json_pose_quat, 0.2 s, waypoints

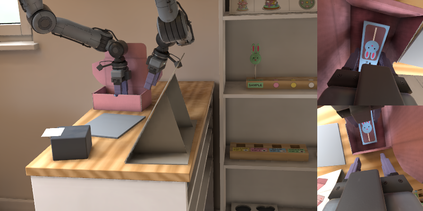R 396 -135 107, 2 38 -93, 100 -6 0, 60. L 406 2 47, 0 0 -100, -100 3 0, 61. Base. Camera -1338 -641 534, 93 25 -28, 25 -97 -5
{"right": {"position": [0.396, -0.135, 0.107], "rotation": [0.132, -0.713, -0.675, -0.140], "gripper": 0.060}, "left": {"position": [0.406, 0.002, 0.047], "rotation": [0.002, 0.696, -0.718, 0.001], "gripper": 0.061}, "base": [0.000, 0.000, 0.000]}

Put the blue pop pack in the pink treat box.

{"left": {"gripper": 0.067}}
